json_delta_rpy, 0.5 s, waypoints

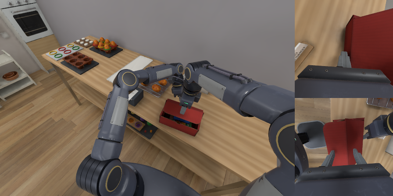R 453 2 1050, 10 0 -99, 99 -4 10, 60. L 585 12 923, -22 -41 -88, -97 5 22, 0. Base. Camera 46 30 1526, 61 25 -75, 38 -93 0

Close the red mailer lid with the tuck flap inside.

{"right": {"position": {"x": 11.2, "y": -0.6, "z": -40.6}, "rotation": {"roll": -0.1, "pitch": -1.0, "yaw": 0.0}}, "left": {"position": {"x": -0.4, "y": 0.2, "z": -0.2}, "rotation": {"roll": 0.0, "pitch": 0.1, "yaw": 0.0}}, "base": {"forward": 0.0, "left": -0.1, "turn_left": 0.0}}
